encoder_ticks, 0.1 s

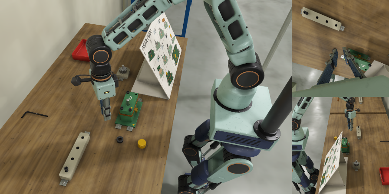R joints -4 29 21 100 -13 52 -5, 496 176 141, 2 1 -100, 58 -81 0, 22. Torso joints 409. Base. Camera 254 703 822, 12 -68 -72, -98 -21 3
1998,2375,2287,3191,1905,2642,1990,22,409,0,0,2048

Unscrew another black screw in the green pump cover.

2042,2321,2264,3272,1932,2612,2012,22,409,0,0,2048
